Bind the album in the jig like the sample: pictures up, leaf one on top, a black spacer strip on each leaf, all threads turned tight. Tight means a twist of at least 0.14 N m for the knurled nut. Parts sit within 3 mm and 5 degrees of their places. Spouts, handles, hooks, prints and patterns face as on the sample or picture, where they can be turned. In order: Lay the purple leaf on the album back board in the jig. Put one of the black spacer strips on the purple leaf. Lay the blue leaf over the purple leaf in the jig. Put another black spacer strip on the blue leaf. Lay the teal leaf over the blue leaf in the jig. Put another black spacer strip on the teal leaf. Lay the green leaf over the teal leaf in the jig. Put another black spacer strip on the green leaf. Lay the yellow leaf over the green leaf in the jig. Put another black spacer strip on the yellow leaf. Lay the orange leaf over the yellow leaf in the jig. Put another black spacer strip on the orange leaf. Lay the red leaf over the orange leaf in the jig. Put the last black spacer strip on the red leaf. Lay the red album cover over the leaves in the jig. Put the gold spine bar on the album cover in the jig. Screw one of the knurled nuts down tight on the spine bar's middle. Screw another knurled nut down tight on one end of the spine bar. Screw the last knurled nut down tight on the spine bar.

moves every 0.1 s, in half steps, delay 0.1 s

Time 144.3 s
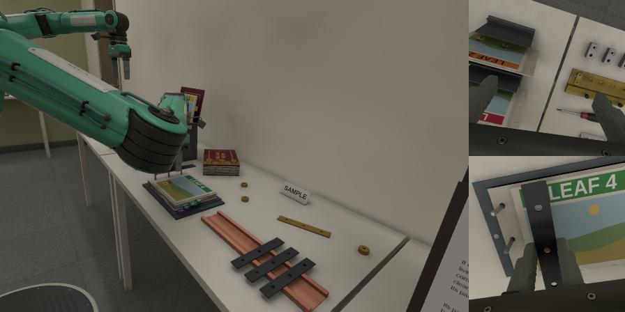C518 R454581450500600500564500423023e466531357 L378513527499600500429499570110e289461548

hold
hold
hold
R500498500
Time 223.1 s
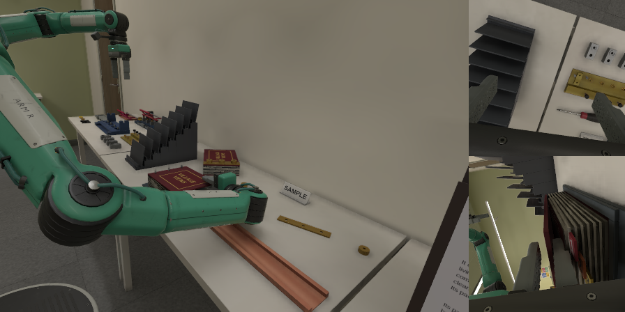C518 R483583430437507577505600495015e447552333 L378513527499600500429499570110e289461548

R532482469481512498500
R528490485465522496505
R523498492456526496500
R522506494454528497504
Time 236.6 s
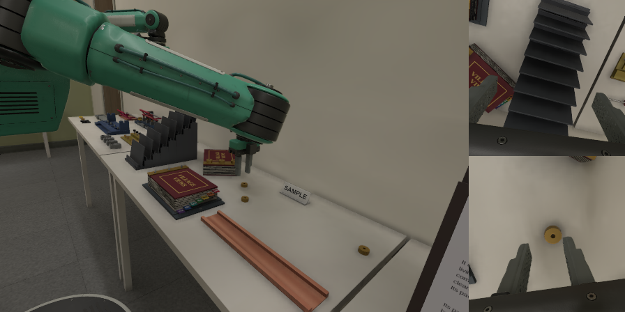C518 R514589463499600500574500568037e514519370 L422513516499600500429499570110e332461537

R500526500
hold
hold
hold
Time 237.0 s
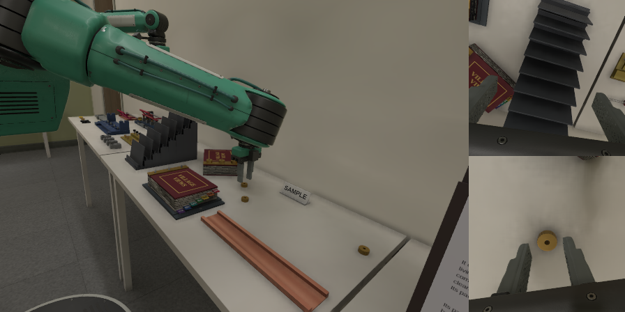C518 R515594464499600500572500570037e513521371 L421513516499600500429499570110e332461537

R500512500
R502526499502498499500
R499526498
R499516498
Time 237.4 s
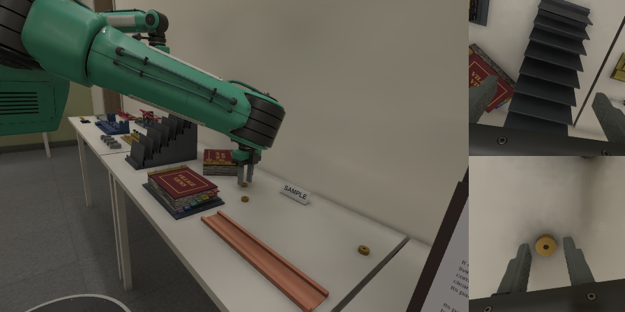C518 R515598464499600501571500570037e512522371 L421513516499600500429499570110e332461537

R497508499
hold
hold
R499498498500500500463
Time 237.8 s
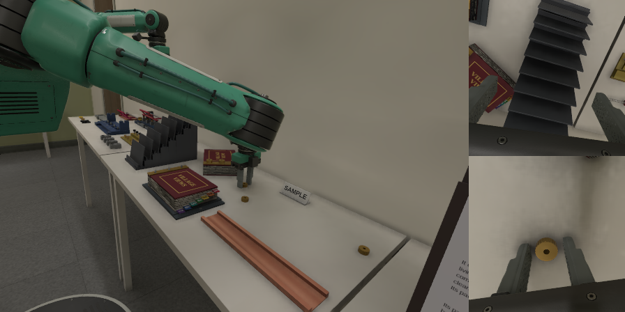C518 R515600464499600501571500570037e512524372 L421513516499600500429499570110e332461537

hold
hold
hold
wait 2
R497480499500496500500
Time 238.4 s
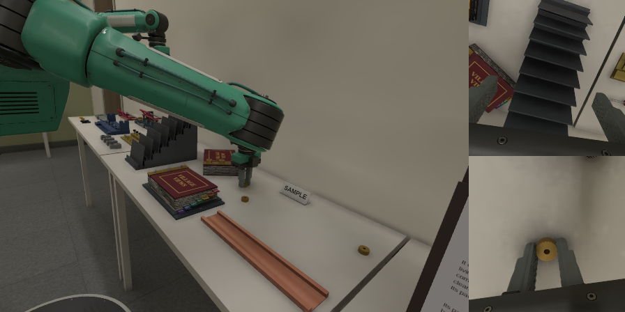C518 R515600464499600501571500570023e512524372 L421513516499600500429499570110e332461537

R493458499500490500500
R485432496500478500500
R473416495500464500500
R451418494500448500500
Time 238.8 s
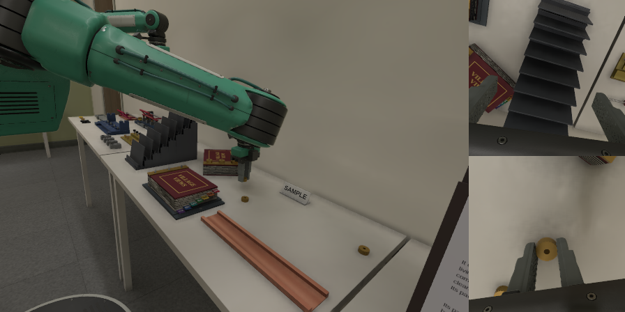C518 R513591463500600501565499576023e513520370 L422513516499600500429499570110e332461537

R430432493500436500500
R416458491498432501500
R407480491498430501500
R402490493500428500500
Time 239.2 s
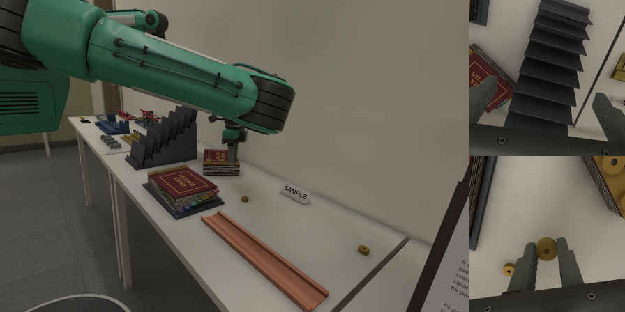C518 R500577462500600501525499597023e515514369 L421513516499600500429499570110e332461537

R402492493500428500500
R401492491500428500500
R401492491500428500500
R403494491500428500500
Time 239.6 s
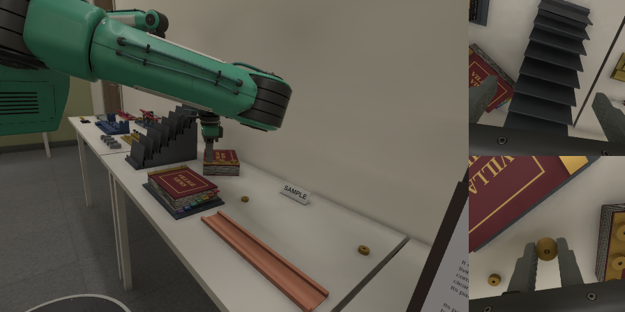C518 R476576460500600501464499593023e514513375 L421513516499600500429499570110e332461537

R403494491498430501500
R403492491498430501500
R410492492500434500500
R429494494500448500500
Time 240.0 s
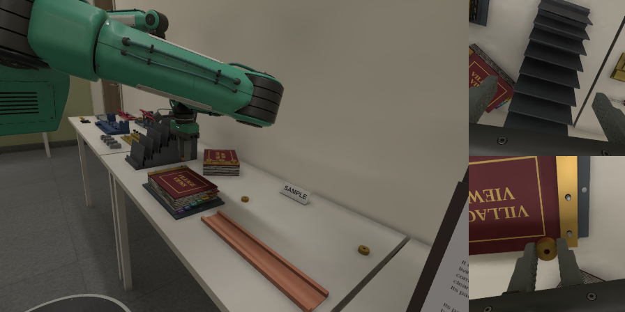C518 R457575458500600500425499566023e512513383 L421513516499600500429499570110e332461537

R453496494500466500500
R476498496500484500500
hold
hold
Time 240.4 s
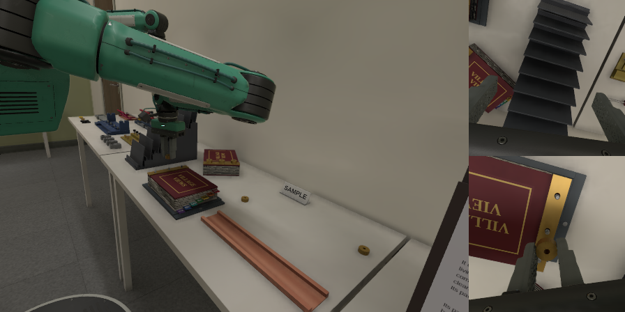C518 R446574457500600501410500543023e510513389 L421513516499600500429499570110e332461537

hold
R498512496
R498526496
R498534496
